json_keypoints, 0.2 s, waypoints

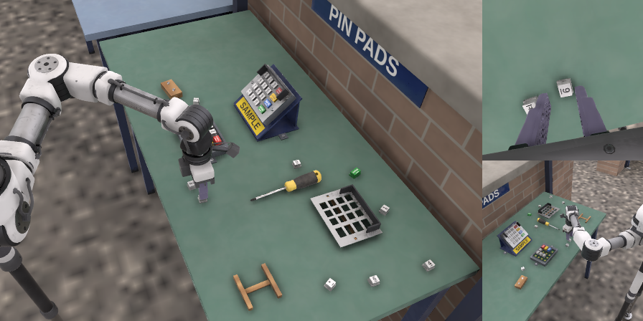R 646 134 42, 1 -1 -100, 9 -100 1, 31. Base. Camera 572 -576 913, 16 66 -73, 97 -23 1
{"arm": {"points": [645.2, 134.7, 162.4, 643.8, 159.4, 42.3, 648.6, 108.7, 42.6]}, "base": [0.0, 0.0, 0.000]}

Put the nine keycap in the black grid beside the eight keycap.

{"arm": {"points": [644.7, 131.7, 159.3, 643.3, 156.0, 39.1, 647.9, 105.3, 39.6]}}
